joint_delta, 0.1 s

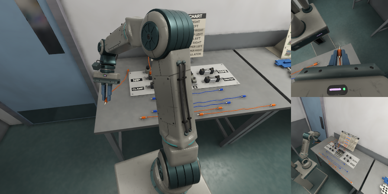R joints 6 28 28 100 15 83 43, 423 189 184, -57 27 -78, 44 90 -1, 13. Torso joints 500. Base. Camera -3 127 657, 61 -19 -77, -30 -96 0

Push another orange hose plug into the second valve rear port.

R534375504563501523468487 B500500500
